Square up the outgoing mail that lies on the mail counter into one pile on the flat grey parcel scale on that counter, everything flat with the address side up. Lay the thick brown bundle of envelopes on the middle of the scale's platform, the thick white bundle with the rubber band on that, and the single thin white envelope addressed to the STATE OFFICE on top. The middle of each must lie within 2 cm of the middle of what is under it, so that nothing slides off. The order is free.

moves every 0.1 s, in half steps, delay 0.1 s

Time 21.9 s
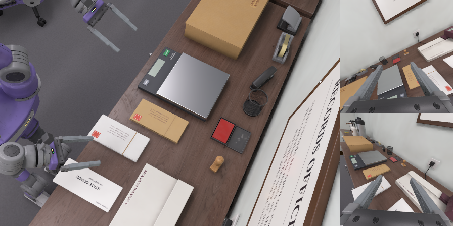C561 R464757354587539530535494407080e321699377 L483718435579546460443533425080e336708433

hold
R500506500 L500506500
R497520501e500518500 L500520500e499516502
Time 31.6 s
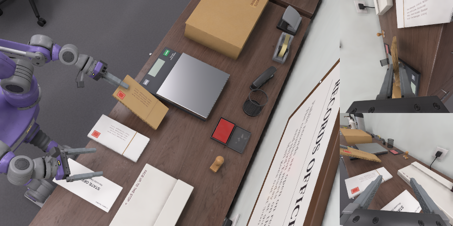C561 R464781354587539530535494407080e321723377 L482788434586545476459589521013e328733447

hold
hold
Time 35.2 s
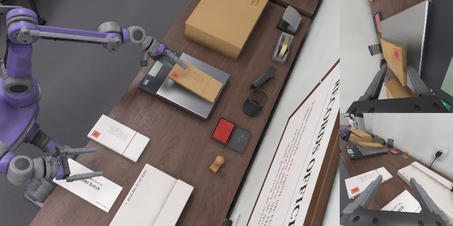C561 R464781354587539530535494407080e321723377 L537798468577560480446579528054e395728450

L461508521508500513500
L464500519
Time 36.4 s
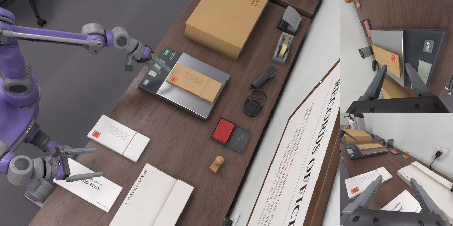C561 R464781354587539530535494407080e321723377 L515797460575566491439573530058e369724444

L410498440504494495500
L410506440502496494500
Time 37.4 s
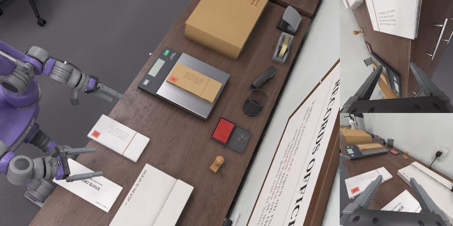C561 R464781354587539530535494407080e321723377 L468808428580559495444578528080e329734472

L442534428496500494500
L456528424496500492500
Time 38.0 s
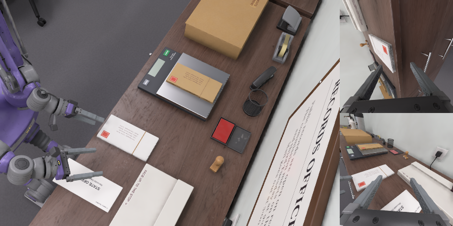C561 R464781353587540530535494407080e321723377 L455816406586551494452584525080e357728481

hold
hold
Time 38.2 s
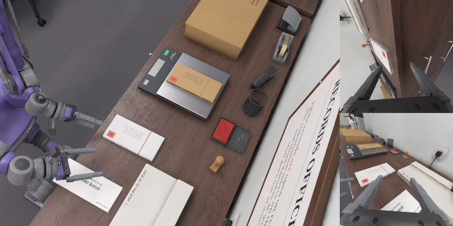C561 R464781354587539530535494407080e321723377 L455816405586551495452584525080e357728480

R495502484499502504500 L502480501500502506500
R490504467498504506500 L506460502501504509500
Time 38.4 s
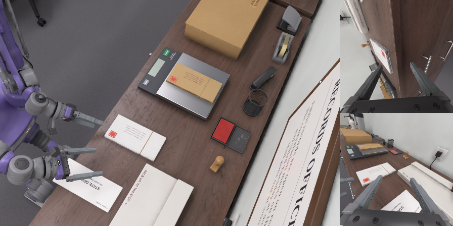C561 R464781353587540530535494407080e321723378 L455816405586551494451584525080e355729483

R484506454499506508500 L515448501501506511500
R481508445499506510500 L530446493499506510491
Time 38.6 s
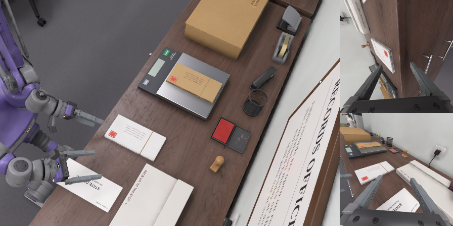C561 R462782349586542528534494406080e322723378 L456811406583555493449582526080e349731486

R479508436496508511500 L554454482497506509500
R477508431496508513500 L572462474497508508500
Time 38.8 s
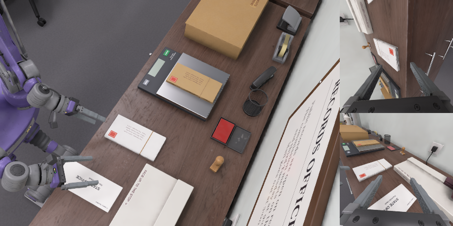C561 R460783343585546526532494405080e323723379 L460805405581558491446580527071e347731482

R475508430497508514500 L585470465497508508500
R476510428497510514500 L593480462496508507500
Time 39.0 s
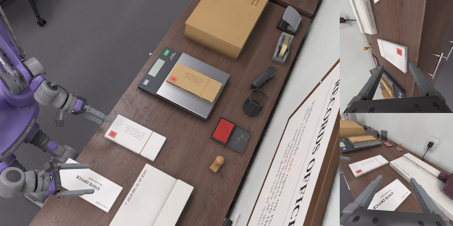C561 R457784335583550522529495404080e325723380 L468801401579561488444578528071e349727474

R477510429496510513500 L600488460494510506500
R477508431496508513500 L601494458494510504500
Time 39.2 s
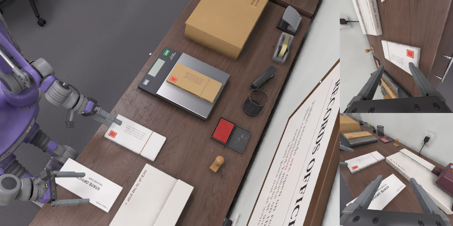C561 R455784329582554520527495404080e326723380 L476800398577562485443577528071e352726469

R477508435498508512500 L601498458494508504500
R480506440498508512500 L601502456496508507500
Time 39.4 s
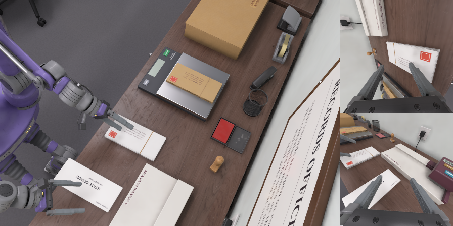C561 R452785320579559516523495403080e329723379 L490799393575564480442576528071e364723457

R482506452497506509500 L601504456494510506500
R486506461497504508500 L599506457494510504500
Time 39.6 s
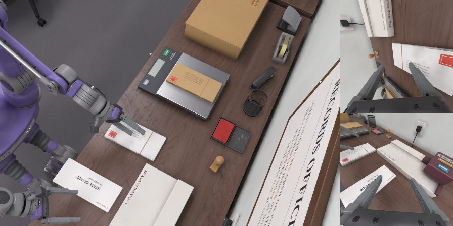C561 R450786314577562513521495402080e331723378 L501799388572565477441575529071e374723450

R492502478 L596506460494508504500
R496500492499502502500 L589506460494508504500
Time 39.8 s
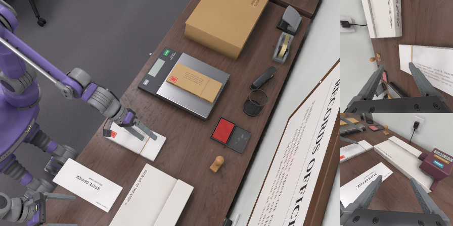C561 R449786311576563512520495402080e332723377 L509800384571566474441575529071e379724447

L579504467494506504500
L561504476495506503500
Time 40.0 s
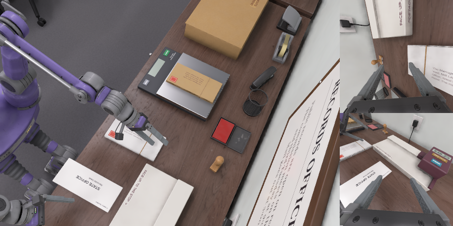C561 R448787310576564512519495402080e332723377 L521801379568567470440574529071e392728441

L534502486
hold
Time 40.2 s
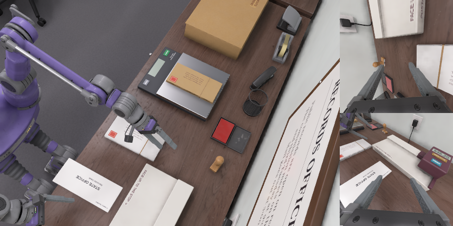C561 R448787310576564511519495402080e332723377 L527801377567567467440574529071e396729439

hold
hold
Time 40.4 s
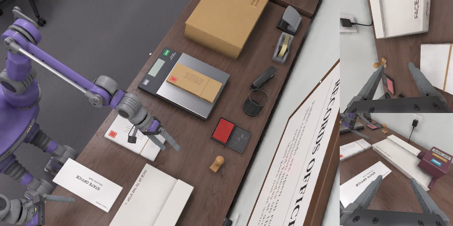C561 R448786310576564511519495402080e332723377 L528801377567567467440574529071e396729439

L507522498
L511542498
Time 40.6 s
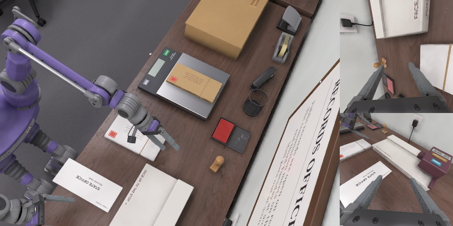C561 R448786310576564511519495402080e332723377 L528801377567567467440574529071e397730439

L506538500
L494524504
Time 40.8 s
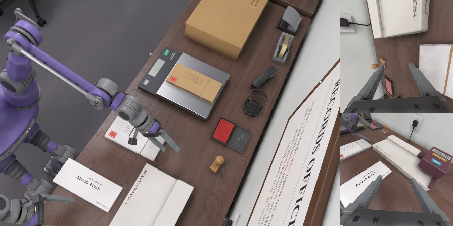C561 R449787310576564511519495402080e332723377 L529807376567567467440575529071e398731438

L480510510
L465502518
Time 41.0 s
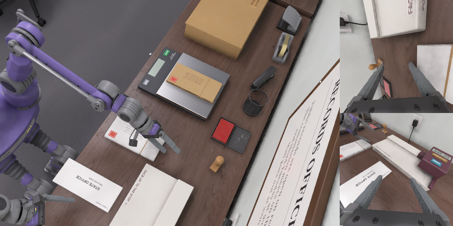C561 R448786310576564511519495402080e332723377 L528808377567567467440575529071e397730439

L442500529
L421500539
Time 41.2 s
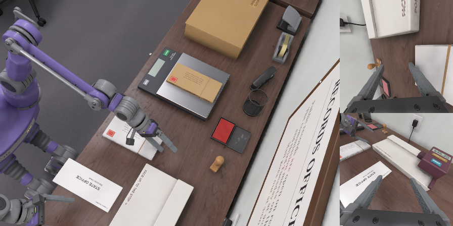C561 R449787310576564512519495402080e332723377 L523808379567567467440575529071e392728441

L432500534
L454498523
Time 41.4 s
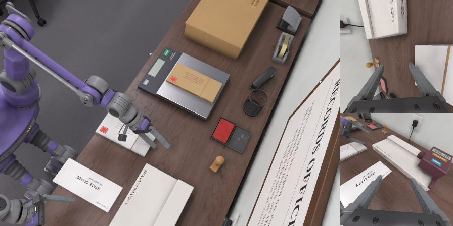C561 R448786310576564512519495402080e332723377 L515808384567567467440575529071e385726444

L470482515
L470464513
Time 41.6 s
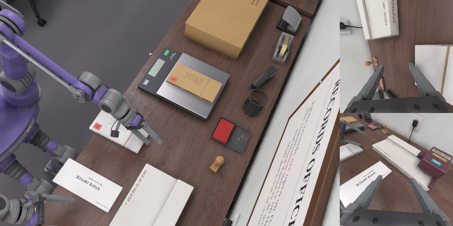C561 R448786310576564512519495402080e332723377 L511808386567567467440575529071e381725446

L457460521497502501500
L441468531495506503500
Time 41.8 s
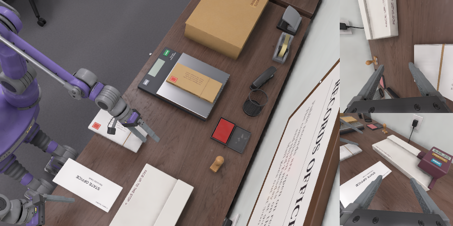C561 R448787310576564512519495402080e332723377 L507803387567567467440574529071e375724449

L428478539493508502500
L418486542491510501492
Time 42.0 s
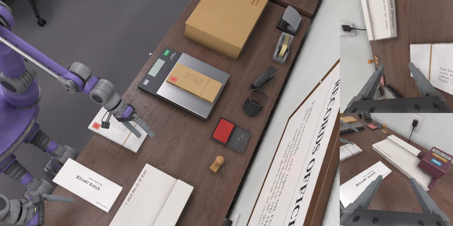C561 R448786310576564512519495402080e332723377 L500800391565567464440574529071e367723452

L411492546491512501500
L408496549491512503500
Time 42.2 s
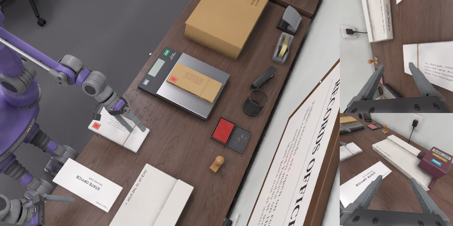C561 R448786310576564512519495402080e332723377 L490799396563566459441575529068e356724455

L406504548489512502500
L406508548489512502500
